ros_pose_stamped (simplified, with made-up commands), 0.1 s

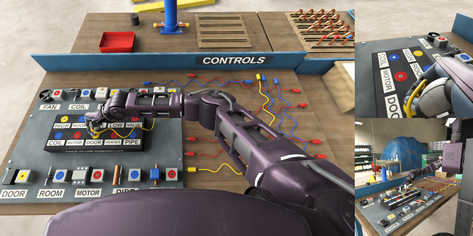R 335 301 76, -47 35 -81, 63 78 -3, 0, tips 13 35 102, 15 43 103, 5 38 53, -9 36 47, -18 35 43. Base. Head 0 62. Camera 114 -1 606, 47 0 -88, 0 -100 0
pose: {position: {x: 0.3353, y: 0.3008, z: 0.0765}, orientation: {x: -0.323, y: -0.895, z: -0.090, w: 0.296}}
gripper: {position: 0.0000}
thumb: {thumb_x: 0.0132, thumb_y: 0.0355, thumb_z: 0.1024}
index: {index_x: 0.0147, index_y: 0.0435, index_z: 0.1029}
middle: {middle_x: 0.0055, middle_y: 0.0382, middle_z: 0.0526}
ring: {ring_x: -0.0089, ring_y: 0.0357, ring_z: 0.0470}
little: {little_x: -0.0184, little_y: 0.0350, little_z: 0.0429}
base: {forward: 0.0000, left: 0.0000, turn_left: 0.000}
head: {pan: -0.001, tilt: 1.083}

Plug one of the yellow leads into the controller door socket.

pose: {position: {x: 0.3359, y: 0.2995, z: 0.0745}, orientation: {x: -0.322, y: -0.895, z: -0.092, w: 0.294}}
gripper: {position: 0.0005}
thumb: {thumb_x: 0.0147, thumb_y: 0.0490, thumb_z: 0.0964}
index: {index_x: 0.0164, index_y: 0.0314, index_z: 0.0968}
middle: {middle_x: 0.0055, middle_y: 0.0377, middle_z: 0.0532}
ring: {ring_x: -0.0091, ring_y: 0.0358, ring_z: 0.0468}
little: {little_x: -0.0181, little_y: 0.0349, little_z: 0.0431}
head: {pan: 0.002, tilt: 1.082}
